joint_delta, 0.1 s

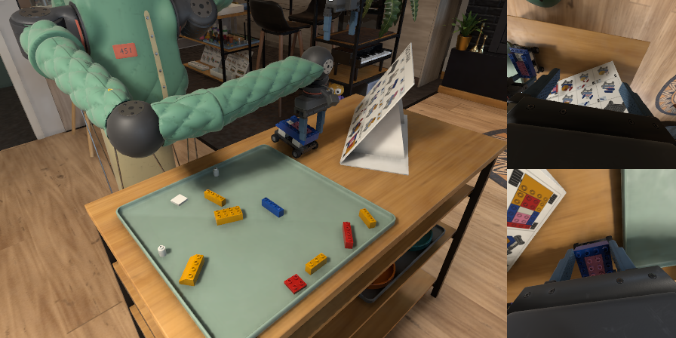R joints 78 -4 -85 91 -102 96 89, 605 333 81, 0 0 -100, 8 -100 0, 63. L joints 31 123 -31 128 115 -76 17, 438 600 300, 0 0 -100, 0 100 0, 110. Torso joints 612. Base. Camera 1260 -322 558, -69 46 -55, 57 82 -3

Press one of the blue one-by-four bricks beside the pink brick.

R499500498500497498500490 B500500500
